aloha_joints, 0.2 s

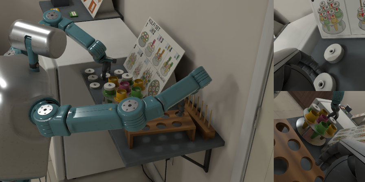R joints 123 40 -85 45 125 -102 -77, 630 -315 132, 0 0 -100, -3 100 0, 48, tips 15 15 124, 21 78 125, 4 78 125. L joints 132 39 -114 112 72 -95 123, 578 241 15, 0 0 -100, -62 -79 0, 44, tips 15 -17 124, 22 -76 125, 4 -76 125. Torso joints 112. Base. Camera -168 -1404 1055, 42 74 -53, 88 -48 3
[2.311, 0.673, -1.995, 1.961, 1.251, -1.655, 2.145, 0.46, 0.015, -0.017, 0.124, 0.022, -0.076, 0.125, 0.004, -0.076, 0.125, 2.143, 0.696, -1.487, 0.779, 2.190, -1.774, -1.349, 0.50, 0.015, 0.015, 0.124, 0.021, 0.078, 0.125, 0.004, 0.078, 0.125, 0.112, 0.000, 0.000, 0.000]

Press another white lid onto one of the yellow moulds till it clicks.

[2.310, 0.673, -1.996, 1.961, 1.250, -1.654, 2.145, 0.30, 0.017, -0.039, 0.120, 0.020, -0.062, 0.123, 0.004, -0.067, 0.123, 2.143, 0.695, -1.487, 0.778, 2.190, -1.775, -1.349, 0.50, 0.015, 0.014, 0.124, 0.021, 0.077, 0.125, 0.004, 0.078, 0.125, 0.112, 0.000, 0.000, 0.000]
